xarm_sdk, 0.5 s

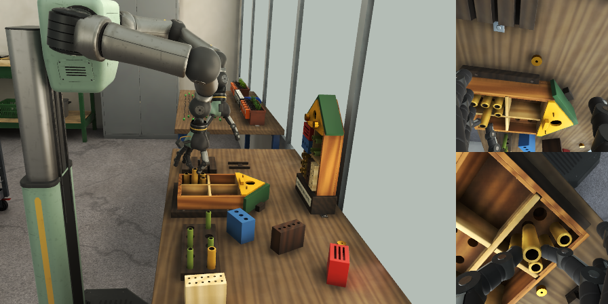R 403 7 120, -6 6 -100, -71 69 8, 17, tips 0 -18 144, 23 78 145, 0 16 146, -23 79 145. L 504 199 181, 2 -31 -95, 100 6 0, 126, tips 0 75 145, 23 -74 147, 0 -74 147, -23 -74 147. Base. Camera 380 -1327 659, 10 94 -33, 100 -9 4
right.set_servo_cartesian([403.5, 6.5, 119.8, 175.2, -0.2, -134.2])
right.set_gripper_position(113)
right.move_thumb(0.0, -18.3, 144.1)
right.move_index(23.0, 77.6, 144.7)
right.move_middle(0.0, 16.2, 145.6)
right.move_ring(-23.0, 79.0, 145.0)
left.set_servo_cartesian([504.1, 199.5, 181.1, -179.8, 17.8, 93.5])
left.set_gripper_position(850)
left.move_thumb(0.0, 75.4, 144.8)
left.move_index(23.0, -74.0, 147.0)
left.move_middle(0.0, -74.5, 146.9)
left.move_ring(-23.0, -74.0, 146.7)
base.move(0.0, 0.0, 0.0)

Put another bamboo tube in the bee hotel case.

right.set_servo_cartesian([402.5, 4.5, 118.3, 175.1, -0.1, -134.2])
right.set_gripper_position(13)
right.move_thumb(0.0, -10.0, 140.8)
right.move_index(23.0, 77.6, 144.6)
right.move_middle(0.0, 2.6, 140.6)
right.move_ring(-23.0, 79.4, 144.8)
left.set_servo_cartesian([504.0, 199.5, 181.2, -179.8, 17.7, 93.5])
left.move_thumb(0.0, 75.8, 144.6)
left.move_index(23.0, -73.3, 147.2)
left.move_middle(0.0, -74.3, 146.9)
left.move_ring(-23.0, -73.9, 146.9)
base.move(0.0, -0.1, 0.0)
